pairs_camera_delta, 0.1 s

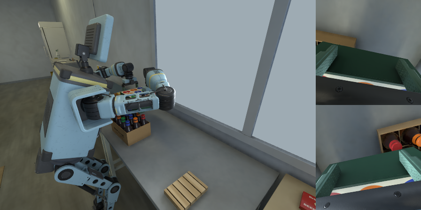R -44 -22 1059, 5 91 42, -77 30 -56, 110. L -228 -110 1266, 5 90 43, 77 -30 56, 110. Base. Camera 1444, -3 -91 -42

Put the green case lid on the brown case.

R: position x=-38 y=+17 z=-34 rotation rx=-0.1 ry=-0.2 rz=+0.4 grip=-1 | L: position x=-29 y=+24 z=-48 rotation rx=-0.7 ry=-0.2 rz=+0.2
